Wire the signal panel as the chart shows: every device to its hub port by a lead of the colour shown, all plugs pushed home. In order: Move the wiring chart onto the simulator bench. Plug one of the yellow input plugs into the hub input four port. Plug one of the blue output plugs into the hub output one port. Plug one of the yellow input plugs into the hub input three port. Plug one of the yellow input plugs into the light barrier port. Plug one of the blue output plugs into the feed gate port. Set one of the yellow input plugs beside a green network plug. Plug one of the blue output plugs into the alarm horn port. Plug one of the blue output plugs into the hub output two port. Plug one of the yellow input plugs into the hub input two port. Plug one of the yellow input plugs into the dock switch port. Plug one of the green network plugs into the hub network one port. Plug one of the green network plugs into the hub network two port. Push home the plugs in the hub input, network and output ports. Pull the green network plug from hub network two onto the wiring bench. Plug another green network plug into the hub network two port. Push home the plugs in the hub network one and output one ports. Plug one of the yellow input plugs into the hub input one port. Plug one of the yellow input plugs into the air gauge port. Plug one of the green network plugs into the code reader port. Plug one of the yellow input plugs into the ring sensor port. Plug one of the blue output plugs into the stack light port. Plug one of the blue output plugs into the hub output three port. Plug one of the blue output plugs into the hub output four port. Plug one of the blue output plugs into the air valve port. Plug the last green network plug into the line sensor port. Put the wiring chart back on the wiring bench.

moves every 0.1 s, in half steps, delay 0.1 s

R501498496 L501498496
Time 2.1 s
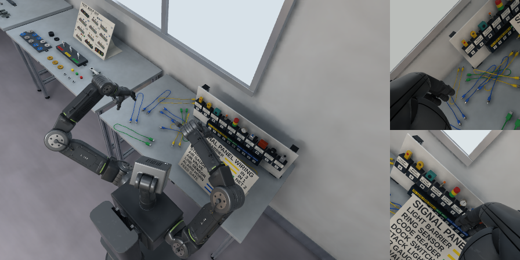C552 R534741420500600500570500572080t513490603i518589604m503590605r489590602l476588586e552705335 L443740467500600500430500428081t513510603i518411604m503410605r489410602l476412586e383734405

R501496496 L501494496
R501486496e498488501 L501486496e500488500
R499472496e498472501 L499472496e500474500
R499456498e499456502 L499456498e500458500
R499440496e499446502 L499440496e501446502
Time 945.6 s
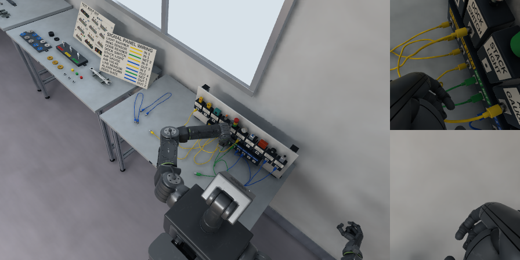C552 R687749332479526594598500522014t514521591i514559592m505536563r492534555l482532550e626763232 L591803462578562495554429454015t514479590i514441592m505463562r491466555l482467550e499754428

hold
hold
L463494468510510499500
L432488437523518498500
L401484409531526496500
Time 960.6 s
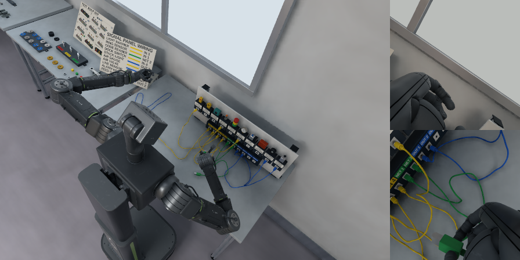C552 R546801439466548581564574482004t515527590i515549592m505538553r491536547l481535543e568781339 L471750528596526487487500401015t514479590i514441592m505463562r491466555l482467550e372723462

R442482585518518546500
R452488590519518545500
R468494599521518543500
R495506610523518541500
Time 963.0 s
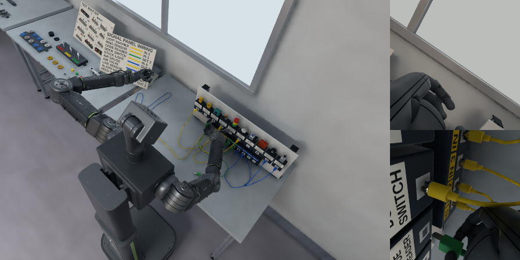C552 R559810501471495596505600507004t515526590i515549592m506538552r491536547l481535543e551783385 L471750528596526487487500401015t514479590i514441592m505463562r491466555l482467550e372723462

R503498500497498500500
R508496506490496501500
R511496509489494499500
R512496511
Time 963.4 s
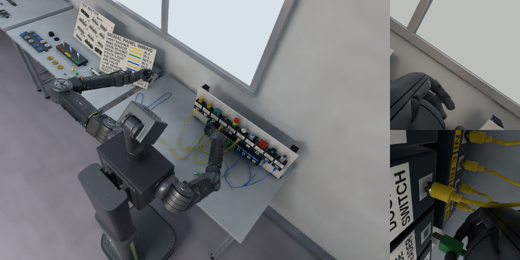C552 R560810502470497595505600505004t515526590i515549592m505538553r491536548l481535543e551782386 L471749528596526487487500401015t514479590i514441592m505463562r491466555l482467550e372723462

R511496509
R511498506
R507496505
R504498502
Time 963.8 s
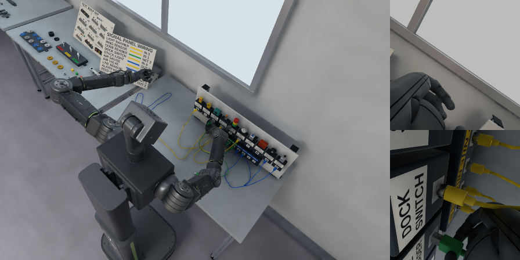C552 R562810504468500595505600502004t515526590i515549592m505538553r491536548l481535543e551778389 L471750528596526487487500401015t514479590i514441592m505463562r491466555l482467550e372723462

hold
hold
Rt500507497i501492496
Ri502491496r500500499
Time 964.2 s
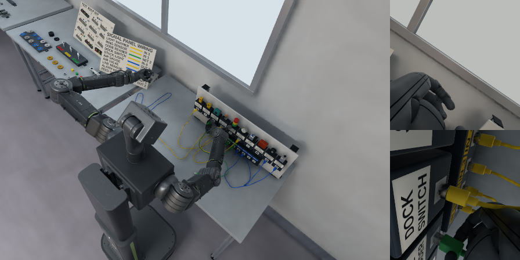C552 R562809504469500595505600502004t515526590i515549592m505538553r491536548l481535543e551778390 L471750528596526487487500401015t514479590i514441592m505463562r491466555l482467550e372723462

Rt501509497i502490495m500500499
R503498497499498501500t501515493i503485491m500499500r500499500l501500501
R506496500499494501500t502520488i504480485
R508494500t503520488m500501500r500501500
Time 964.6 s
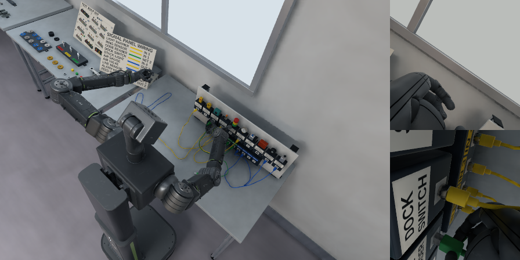C552 R562810504468500595505600502003t515527590i515549593m506537553r491536547l482535543e551778390 L471750528596526487487500401015t514479590i514441592m505463562r491466555l482467550e372723462

R510492505500494500500t503521488i504479484m500501500r500501500
R510494505l500500499
R511494506500498500500i505479484r500500499
R511494506
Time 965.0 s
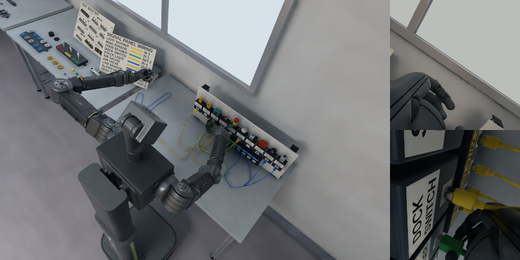C552 R563809505466501594504600501003t514527590i515549593m505538553r491536548l482535543e551776392 L470750528596526487487500401015t514479590i514441592m505463562r491466555l482467550e372723462

R512494508
R514494509
R515494511
R512494511
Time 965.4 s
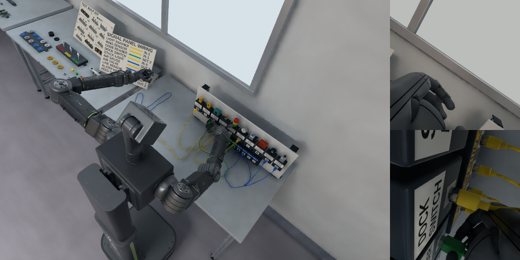C552 R563809505466501594504600501004t513527590i515550593m505538553r491536547l482535542e550774394 L470749528596526487487500401015t514479590i514441592m505463562r491466555l482467550e372723462

R512494508
hold
hold
hold
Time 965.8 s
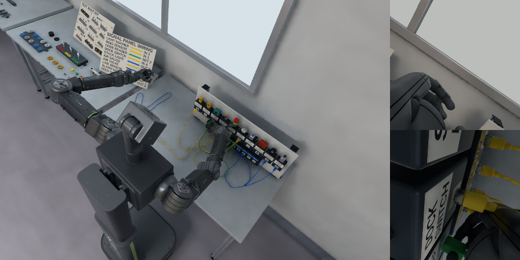C552 R564810506466501594504600501003t513527590i515550593m505538553r491536547l482535542e549772396 L470749528596526487487500401015t514479590i514441592m505463562r491466555l482467550e372723462

hold
R506494500t503515492i504484490
R506496500500500500500t501505498i501495498
R504496499t500499500i500501500
R503498497t500498500
R499500496t501497500i500502500
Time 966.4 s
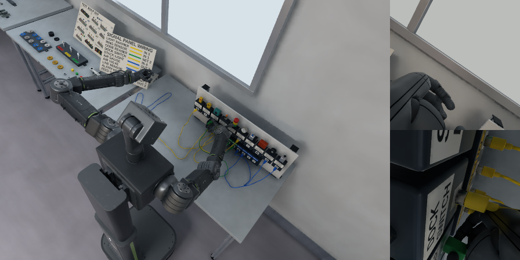C552 R564809507467501594504600500005t513527590i515551593m505538553r491536547l482535542e549772396 L471750528596526487486500401015t514479590i514441592m505463562r491466555l482467550e372723462

Rt500497500i500502500
R499500493t500494500i499507499m500499502r500500501l500500501
Rt500495500i499507499m500499504r500499503l500498504
Rt501497500m500500505r500497504l500499503
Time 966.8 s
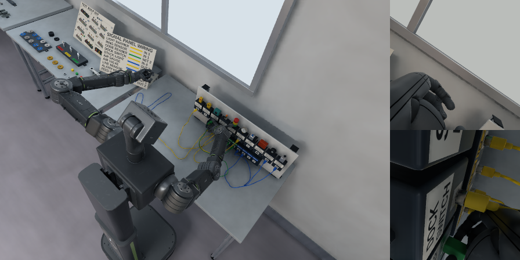C552 R564810507467501594504600500012t513522590i514556593m505537554r491536547l482535543e550773396 L471750528596526487486500401015t514479590i514441592m505463562r491466555l482467550e372723462

R499498493500500500500t501500500i500501499m500500503r500498505l501499505
R495498491496506496500m500500503r500500503
R492498488490514492500m500500504r500500502l501499503
R488498484486520488500m500500504r500500502
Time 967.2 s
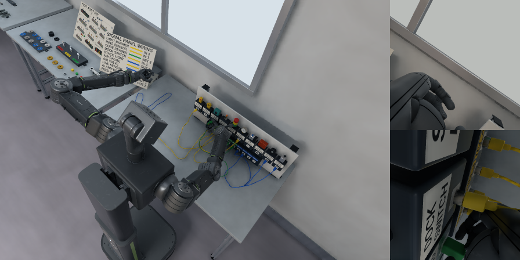C552 R564810506468503595505600499014t514521590i514558591m506537558r492534553l482533548e550773395 L471750528596526487486500401015t514479590i514441592m505463562r491466555l482467550e372723462

R487498482485522487500m500500505l500500501e515510478
R483498478483516481500m500499502r500500502l500500501
R481496476477510475500
R485498481473504470500
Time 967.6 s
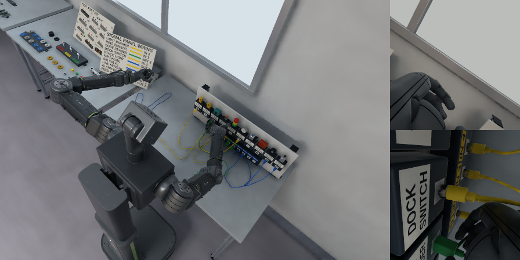C552 R562810504478513597513599489013t514521590i514558591m506537563r492534555l482533550e552776391 L471749528596526487486500401015t514479590i514441592m505463562r491466555l482467550e372723462

R491496487472502469500
R496498493472500469500
R497496497472500466500
R500496497472500466500
